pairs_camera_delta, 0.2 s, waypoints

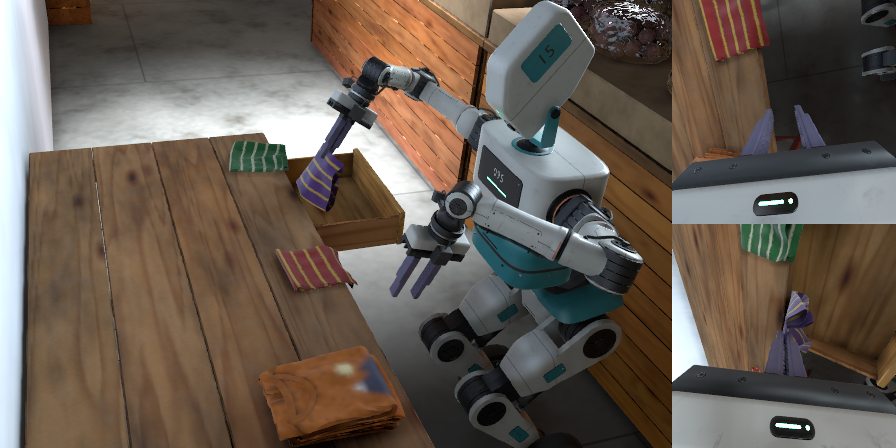R -30 -187 2089, -52 83 17, 78 39 50, 4. L 147 140 1640, -38 72 58, 89 12 43, 40. Base. Camera 1864, 6 -84 -53

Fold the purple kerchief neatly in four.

R: position x=-5 y=-16 z=-11 rotation rx=+0.4 ry=+0.8 rz=-1.3 grip=+2 | L: position x=+0 y=+0 z=+0 | base forward=+0 left=+0 turn_left=+0.0
